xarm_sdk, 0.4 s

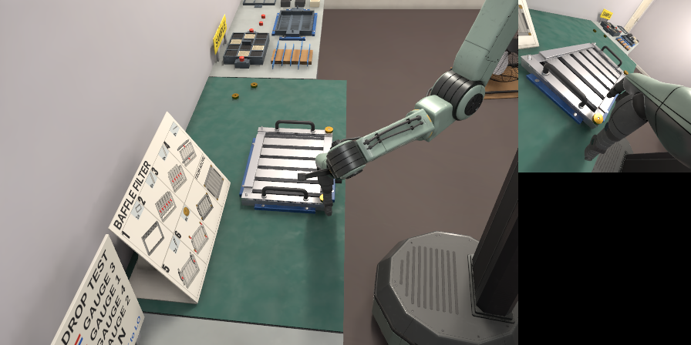R 484 247 72, 2 -3 -100, 29 -96 3, 83, tips 20 -13 147, 20 125 148, 8 52 91, -13 48 79. Base. Camera 375 1149 976, 23 -70 -67, -96 -26 -6
arm.set_servo_cartesian([483.6, 247.2, 71.6, 178.4, -0.4, 16.8])
arm.set_gripper_position(609)
arm.move_thumb(19.5, -13.1, 147.2)
arm.move_index(20.3, 125.0, 148.2)
arm.move_middle(7.7, 52.1, 91.2)
arm.move_ring(-13.4, 48.3, 79.3)
base.move(0.0, 0.0, 0.0)

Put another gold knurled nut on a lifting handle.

arm.set_servo_cartesian([480.8, 231.5, 82.4, 178.4, -0.4, 17.8])
arm.set_gripper_position(544)
arm.move_thumb(19.4, -7.1, 149.1)
arm.move_index(19.1, 114.4, 150.0)
arm.move_middle(8.1, 52.6, 89.7)
arm.move_ring(-13.4, 48.3, 79.4)
base.move(0.1, 0.0, 0.0)
